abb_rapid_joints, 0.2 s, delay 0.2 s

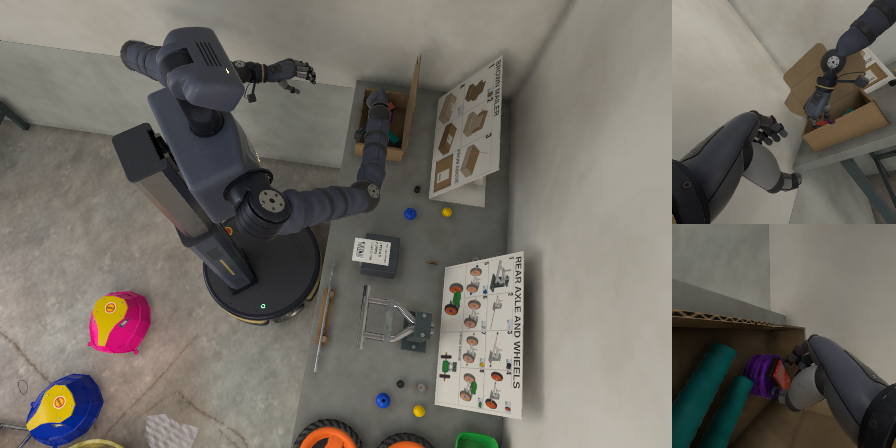R joints 56 4 -75 60 54 -32 -52, 645 112 57, 61 2 -79, -4 100 0, 17, tips 14 24 124, 15 69 126, 6 45 63, -10 43 56, -22 41 51. L joints -45 56 8 132 -37 -10 82, 408 271 155, 60 -23 -77, -71 28 -64, 60, tips 15 -9 125, 21 -84 125, 4 -84 125, -12 -85 122, -28 -87 109. Torso joints 714. Base. Camera 40 -637 1386, 17 31 -94, 88 -48 0
T_ROB_R: MoveAbsJ [55.5,4.4,-74.7,60.0,54.3,-31.6,-52.1], vmax, fine, tool0;
T_ROB_R: g_MoveTo 17.5;
T_ROB_R: Set_thumb [14.2,24.4,124.4];
T_ROB_R: Set_index [14.9,69.0,125.6];
T_ROB_R: Set_middle [6.2,44.6,62.9];
T_ROB_R: Set_ring [-10.1,43.3,55.9];
T_ROB_R: Set_little [-21.8,41.4,51.3];
T_ROB_L: MoveAbsJ [-45.0,56.4,7.7,132.1,-36.6,-9.7,82.3], vmax, fine, tool0;
T_ROB_L: g_MoveTo 59.9;
T_ROB_L: Set_thumb [15.0,-9.2,124.7];
T_ROB_L: Set_index [21.0,-83.9,125.3];
T_ROB_L: Set_middle [4.0,-84.5,125.4];
T_ROB_L: Set_ring [-12.5,-85.3,121.6];
T_ROB_L: Set_little [-27.5,-87.0,109.4];
Set_torso [714.3];
Set_base [0.0,0.0,0.0];

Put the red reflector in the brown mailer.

T_ROB_R: MoveAbsJ [55.6,4.3,-74.7,59.8,54.4,-31.6,-52.2], vmax, fine, tool0;
T_ROB_R: g_MoveTo 14.7;
T_ROB_R: Set_thumb [14.4,24.9,124.2];
T_ROB_R: Set_index [14.8,68.5,125.5];
T_ROB_R: Set_middle [6.2,44.7,62.9];
T_ROB_R: Set_ring [-10.7,43.0,55.9];
T_ROB_R: Set_little [-21.4,41.4,51.3];
T_ROB_L: MoveAbsJ [-40.8,56.4,3.4,132.7,-36.8,-14.5,80.9], vmax, fine, tool0;
T_ROB_L: g_MoveTo 38.4;
T_ROB_L: Set_thumb [15.0,-20.4,124.7];
T_ROB_L: Set_index [21.0,-72.0,125.3];
T_ROB_L: Set_middle [4.0,-72.5,125.4];
T_ROB_L: Set_ring [-12.5,-73.3,121.6];
T_ROB_L: Set_little [-27.5,-75.5,109.5];
